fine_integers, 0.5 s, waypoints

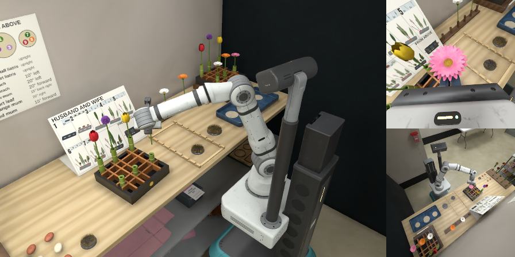R 499 291 228, 54 -49 -69, -68 -73 -2, 4. Base. Camera -425 988 1034, 56 -59 -58, -74 -67 -2
49931,29137,22830,24711,-9835,10673,352,0,0,0

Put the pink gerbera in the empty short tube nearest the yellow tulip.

47556,31607,22161,24567,-10124,10487,0,12,2,2
